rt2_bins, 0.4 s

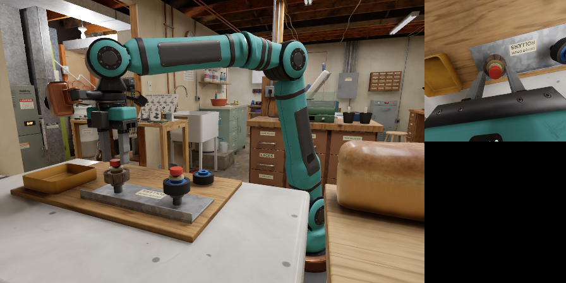R 450 -605 57, 0 0 -100, 36 93 0, 46. Camera 1001 -348 206, -98 -4 -19, -4 100 -1

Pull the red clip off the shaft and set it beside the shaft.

0 128 128 125 128 128 128 149
